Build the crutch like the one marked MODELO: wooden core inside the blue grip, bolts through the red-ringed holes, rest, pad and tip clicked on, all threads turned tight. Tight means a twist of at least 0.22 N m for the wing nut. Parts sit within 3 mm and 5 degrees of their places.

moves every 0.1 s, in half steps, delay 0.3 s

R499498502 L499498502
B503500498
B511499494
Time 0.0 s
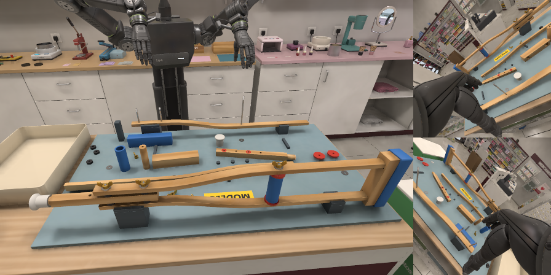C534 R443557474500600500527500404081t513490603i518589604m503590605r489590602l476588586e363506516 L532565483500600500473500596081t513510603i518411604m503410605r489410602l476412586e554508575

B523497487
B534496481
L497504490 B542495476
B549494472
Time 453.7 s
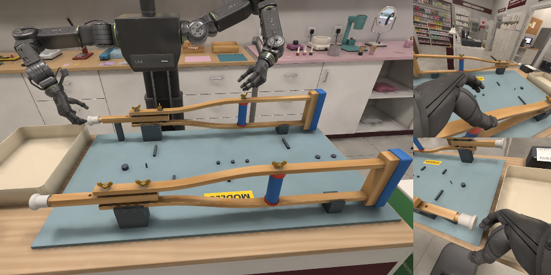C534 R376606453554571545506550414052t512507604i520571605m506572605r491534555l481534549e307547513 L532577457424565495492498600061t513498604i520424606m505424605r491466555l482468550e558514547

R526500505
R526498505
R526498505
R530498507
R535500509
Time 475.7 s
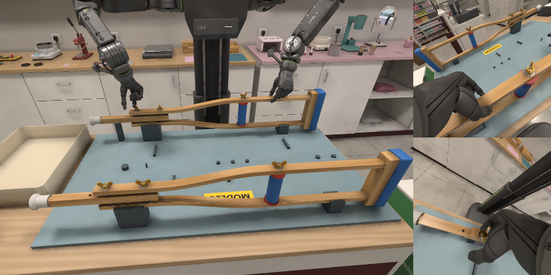C534 R427594448491595470526531591032t513508605i514569606m505537563r492534556l482533550e391510491 L563594460465592518499481598011t513477604i513446605m505462553r491464547l482465543e620489495

R516498461e529496462 Lt502483495
R496498458i499498500e524496470 Li502515495
R478500466i499497500 Lt502484495
R464500476 Lt501485496i502514496
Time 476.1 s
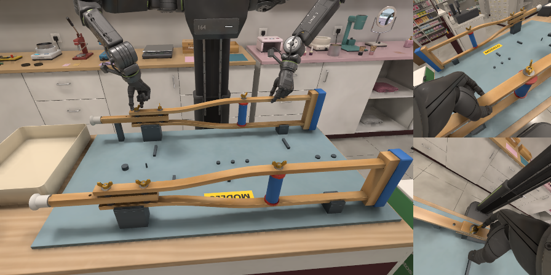C534 R434594444491595470526531592035t513508605i514574605m505537563r492534556l482533550e394510487 L564594460465592518499480598011t513477604i513445605m505462553r491464547l482465543e620489495

R457498495 Lt501486496
R455498511i500499500
R464498529 Lt501487496i501513496
R475500540
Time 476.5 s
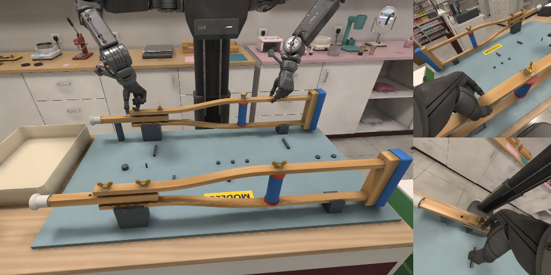C534 R430594439492595470526531592034t513508605i513571605m505537563r492534556l482533550e396509483 L564594460465592518500480598011t513477604i513445605m505462553r491464547l482465543e620489495

R494500547i502499501 Li501512496
R508502548i503500501 Lt500488497
R524504539 Lt500485496
R538504524i502507500 Lt500481494i502515495
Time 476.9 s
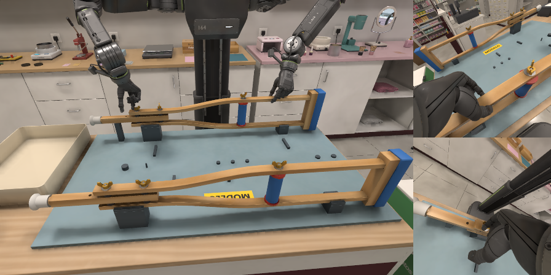C534 R425594442492595470526531591032t513508605i511569605m505537563r492534556l482533550e393510488 L564594461465592518500480598011t514478604i513446605m505462553r491464547l482465543e620489495

R547502506i501508500e518492475 Lt501479493i503517494
R547500487i500507500
R534498470 Lt502481494
R519498460i499503499
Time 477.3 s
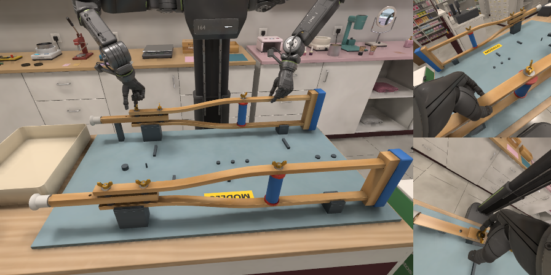C534 R428594448491595470526531591032t513508605i515568606m505537563r492534556l482533550e391510491 L563594460465592518499480598011t513477604i513446605m505462553r491464547l482465543e620489495

R496498458i499499499
R477500464i498498500
R463500478i499497500
R456498492i499497500
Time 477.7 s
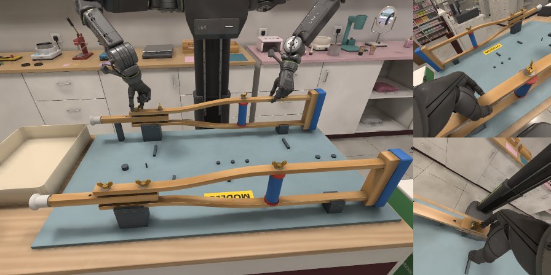C534 R434594442491595470526531592035t513508605i514574605m505537563r492534556l482533550e395509485 L564594460465592518499480598011t514477604i513446605m505462553r491464547l482465543e620489495

R457498512
R464498529
R477500540
R491500548
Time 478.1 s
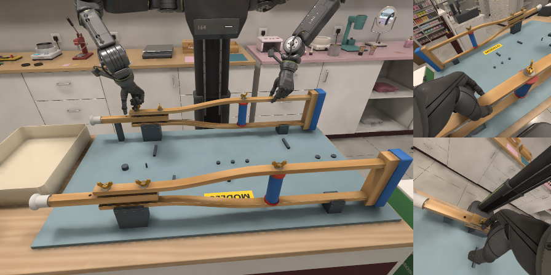C534 R428594438492595470526531592033t513508605i513571605m505537563r492534556l482533550e396510484 L564594460465592518499480598011t514477604i513446605m505462553r491464547l482465543e620489495

R508502548i503500501
R521504542i503504501
R535506526i502508501e508496490 Lt499481494i502516495
R546502508i501509500e518494473
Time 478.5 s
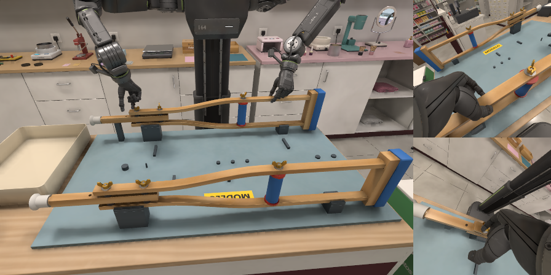C534 R425594444492595470526531591030t513508605i511565605m505537563r492534556l482533550e392510489 L564594461465592518500480598011t514478605i514446605m505462553r491464547l482465543e620489495

R545500487i500506499 Lt500483495i502515495
R536498471i499505499 Lt501486496i502514496
R517498459i499501500 Lt500488497i501512497
R498498459i499498500 Lt500490497i501510497
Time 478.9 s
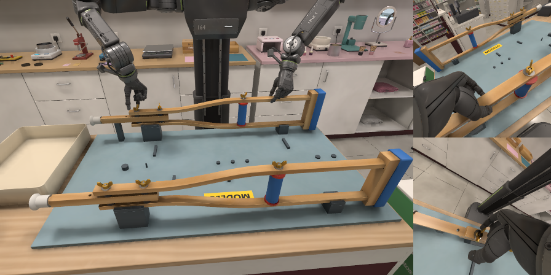C534 R430595448491595470526531592033t513508605i515572606m505537563r492534556l482533550e392509490 L563594460465592518499480598011t513477604i513445605m505462553r491464547l482465543e620489495

R479500465i499497500 Lt499491498i501509498
R464498476i499497500 Lt499493498i501507498
R458498493 Lt499492498m500500501r500500501l500500501
R456498510
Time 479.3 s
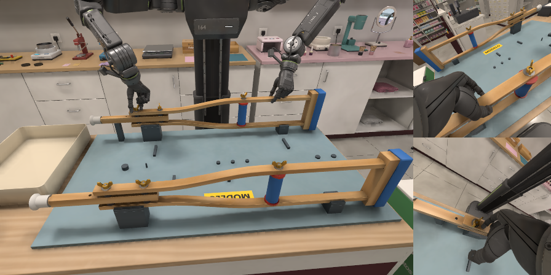C534 R433595441491595471526531592034t513508605i513573605m505537563r492534556l482533550e396509484 L564594460465592518499480598011t513478604i513445605m505462553r491464547l482465543e620489495

R464500527 Lt499490498i501509498
R475500540 Lt500485496i502514496
R491500548i503498500 Lt500483495i502516495
R506502549e488498521 Lt500484495i502514495r500500499l501500499
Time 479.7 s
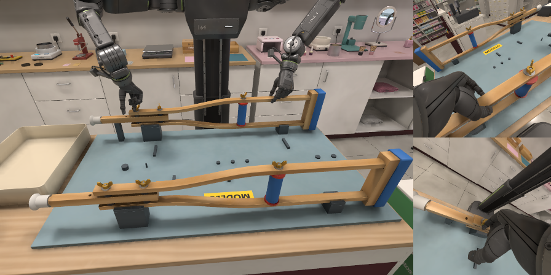C534 R427594439492595470526531592034t513508605i511572605m505537563r492534556l482533550e395510485 L564594460465592518500480598012t513478604i513445605m505463553r491464548l481465543e620489495

R521504542e497496508 Lt499486496i501511497m500500499
R534506529i503508501e505498491 Lt499487497i501509498
R540504508i502514501e518498475 Lt499485496i501510497
R538502490t500502500i499504502 Lt500485496r500499500
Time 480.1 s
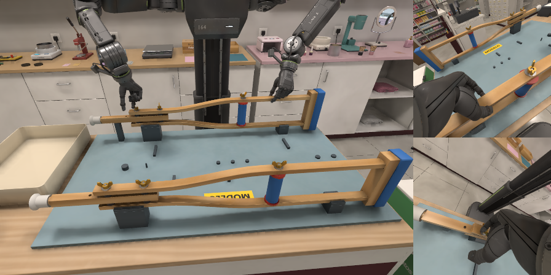C534 R426594446492595470526531591028t513508605i512561604m505536563r492534556l482533550e391510490 L564594461465592518500480598012t513479605i513447605m505463553r491464547l482465543e620489495

R526488488t500508500i498501502 Lt500488497i501507498
R511478498t500513500i497500501 Lt500491498i501505499
R498478518t500513500i499502500 Li501507498m500500501l500500501
R491488537t500504500i500497499m500500499 Lt500491498i501508498
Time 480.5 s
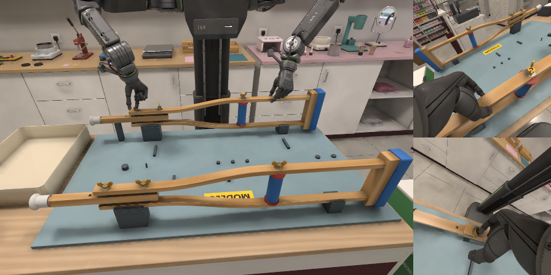C534 R431594446491595471526531592025t513509605i515557605m505537563r492534556l482533550e393509488 L563594460465592518499480598011t512478605i513446605m505463552r491464547l482465543e620489495

R491498535t501512497i502483496m500500498r500500498l501500499
R496500522t500502500i500498500m500500499r500500499l501500500 Lt500489497i501510497
Rt500508498i500496499 Li502510497
Rt502524490i503481490m500500499r500501499l500500498 Ll500500499
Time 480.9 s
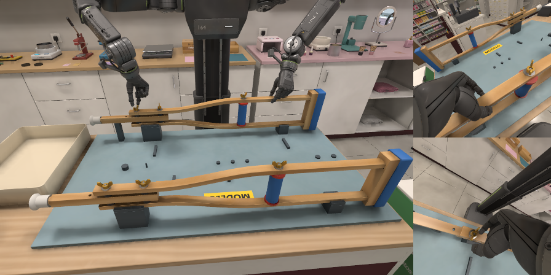C534 R431591449491595470526531591013t513521605i513556605m505537562r492534556l482533550e392508490 L564594460465592518499480598012t513478604i512445605m505463553r491464547l482465543e620489495

Rt499499500i499502500m500500501r500500501l499500500 Lt501487496i502512496
Rt501510496i501490496m500500499r500500499l500500499 Lt501482495i502516495
Rt500491503i498510503m500500501r500500501l500500501 Lt501480493i503519493
Rt500493503 Lt502477492i504522492m500500499
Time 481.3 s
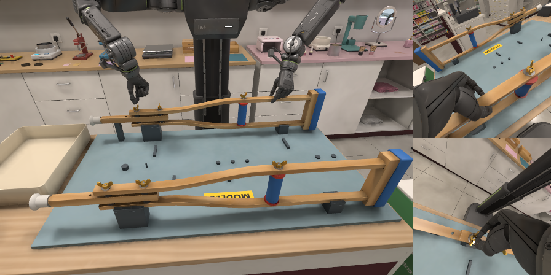C534 R431592450491595470526531592000t513535601i515543602m505537561r492534554l482533549e390509492 L564594460465592518499480598011t513478604i513445605m505463553r491464547l481465543e620489495

Lt502478492i504521492
Ri499504501 Lt502479493
Lt501479492
hold
hold
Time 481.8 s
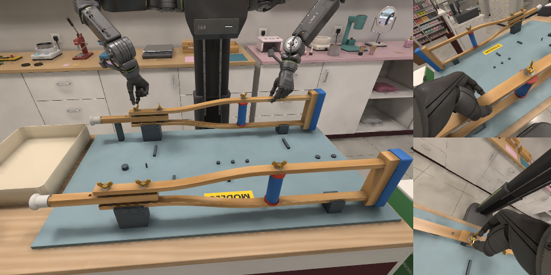C534 R431591450491595470526531592005t513527604i513552605m505537562r492534555l482533550e390509492 L564594460465592518499480598010t513477604i515445605m505463553r491463547l481465542e620489495

R488494491t500494500i500506501
R477488481t500489500i500511501
R468484471t500484500i500516500
R468484471t500487500
R477488481
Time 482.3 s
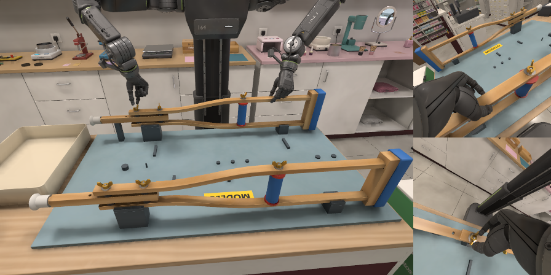C534 R430591449491595470526531592011t513523605i513556605m505537562r492534555l482533550e390509492 L564594460465592518499480598010t514477604i515445605m505463552r491463547l481465542e620489495

R488492491
R496496499i500501500
hold
hold
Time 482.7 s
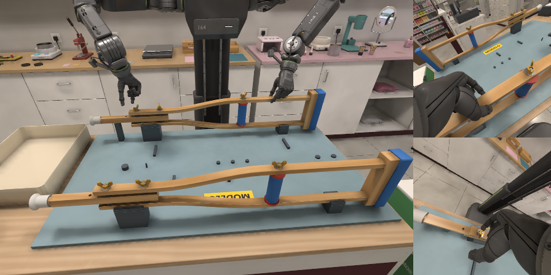C534 R425589445492595470526531592032t513509605i513570605m505537562r492534555l482533550e390508492 L564594460465592518499480598010t514477604i515445605m505463552r491463547l481465542e620489495

hold
R499516504
R498532506
R505534517
R515524524
R527510525e507498492
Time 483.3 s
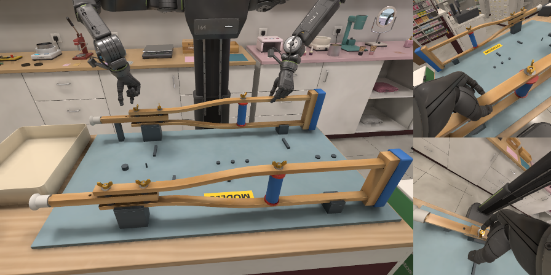C534 R425589445491595470526531592033t513508605i513570605m505537562r492534555l482533550e390508492 L564594460465592518499480598010t514477604i515445605m505463552r491463547l481465542e620489495

R538504514 Lt502479492
R540500495
R537498481
R527498467
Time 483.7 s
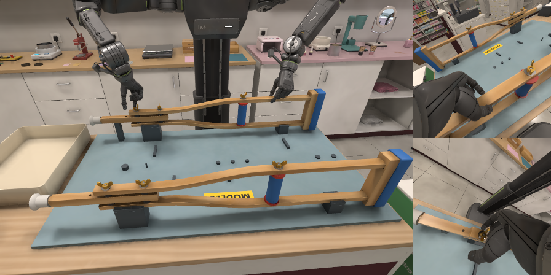C534 R427594447491595470526531592033t513508605i513570605m505537562r492534555l482533550e391510491 L564594460465592518499480598010t514477604i515445605m505463552r491463547l481465542e620489495

R512498460
R494500459i499499500
R478500466
R465500479i499496500
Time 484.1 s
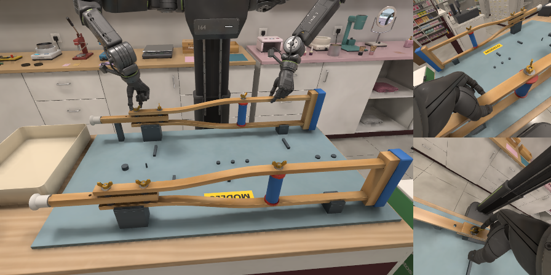C534 R433594445491595470525531592034t513508605i513572605m505537562r492534555l482533550e394509486 L564594460465592518499481598010t514476604i515445605m505463552r491463547l481465542e620489495

R458498493
R456498510i500494501 Lt502478492i501522491
R461500524i501493501
R472500537
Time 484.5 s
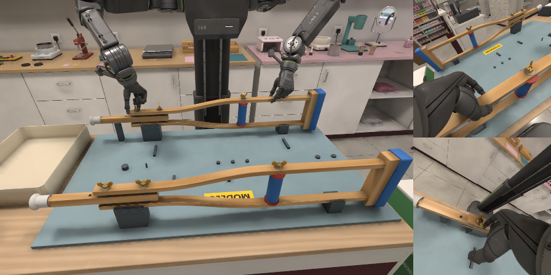C534 R431594439492595471526531592035t513508605i512575605m505537562r492534555l482533550e396510484 L564594460465592518499480598010t514476604i515445605m505463552r491463547l481465542e620489495

R485502546i503496500 Lt502481494i503518494
R504502546e487496523 Lt502483495i503516495
R521502542i502503500e494494511 Lt502485496i502514496
R534502529i501506500 Lt502486496i502512497
